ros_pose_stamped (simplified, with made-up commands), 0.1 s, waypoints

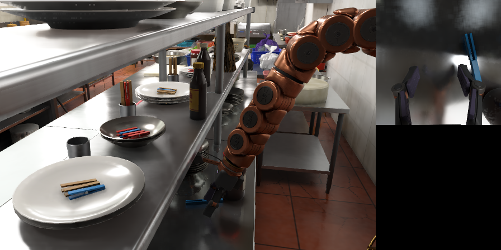R 662 6 43, 43 4 -90, 7 -100 -1, 64. Camera 599 803 596, 14 -92 -36, -99 -15 0
pose: {position: {x: 0.6624, y: 0.0063, z: 0.0434}, orientation: {x: -0.975, y: -0.031, z: -0.222, w: 0.013}}
gripper: {position: 0.0639}

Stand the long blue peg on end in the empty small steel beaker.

pose: {position: {x: 0.6652, y: -0.0002, z: 0.0432}, orientation: {x: -0.977, y: 0.005, z: -0.214, w: 0.005}}
gripper: {position: 0.0637}
